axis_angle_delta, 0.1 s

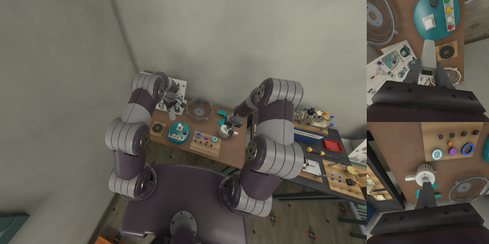R 470 -241 200, 21 -3 -98, 12 99 0, 0. L 550 161 238, 13 14 -98, -75 66 0, 37. Base. Camera 14 8 901, 54 7 -84, 12 -99 0

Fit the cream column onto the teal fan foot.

right position: 0.0 0.0 0.0
left position: -2.3 -4.1 0.7; rotation: 0.09 0.00 1.00 14.1; gripper: 2.7
base: 0.0 0.0 0.0
